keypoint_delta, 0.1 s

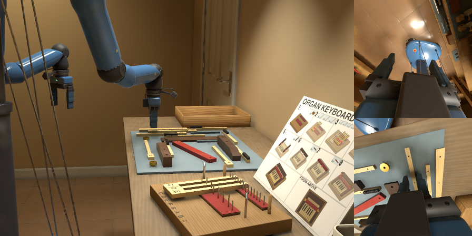R -94 389 1643, 0 100 0, -15 0 99, 24. L -491 315 1670, 0 100 0, 82 0 -58, 94. Base. Camera 1300, 0 21 98, 100 -2 0

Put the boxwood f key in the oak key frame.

R500523500500501500500501500 L500500500 B500500500
